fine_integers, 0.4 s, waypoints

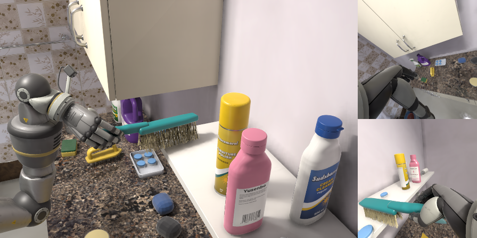R 455 -454 1426, 57 -50 -65, -58 -81 11, 16, tips 13 26 104, 17 54 106, 2 55 105, -11 47 102, -23 50 91. L 432 -20 1549, 0 0 -100, -100 0 0, 81, tips 13 10 103, 18 -89 104, 3 -89 105, -11 -90 102, -24 -88 86. Camera -138 -871 1877, 79 35 -50, 41 -91 1
45525,-45407,142614,24641,-7292,10793,1628,1318,2558,10414,1729,5413,10559,247,5478,10490,-1073,4722,10153,-2273,5022,9145,43176,-1957,154945,22222,-22202,-6,8060,1260,1029,10332,1775,-8898,10428,335,-8947,10526,-1056,-9014,10208,-2359,-8787,8575

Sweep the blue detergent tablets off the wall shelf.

48624,-40834,142109,24669,-7697,10843,125,1714,5332,9216,1670,3776,9954,348,4673,10209,-1025,4672,10074,-2332,4996,9145,43115,-1975,154978,22226,-22205,3,8060,1260,1029,10332,1775,-8898,10428,335,-8947,10526,-1056,-9014,10208,-2359,-8787,8575
